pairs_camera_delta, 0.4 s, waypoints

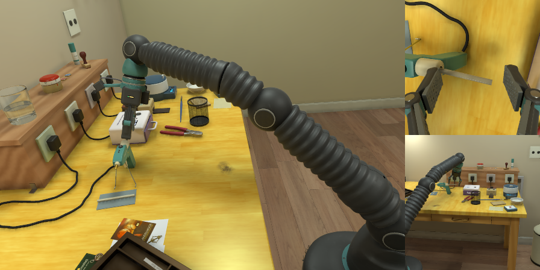R -218 -10 808, -18 95 27, -12 -29 95, 72. Camera 489, -8 -85 -52

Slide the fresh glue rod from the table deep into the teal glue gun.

position x=+1 y=-2 z=+3 rotation rx=+5.1 ry=-7.6 rz=-2.8 grip=-38
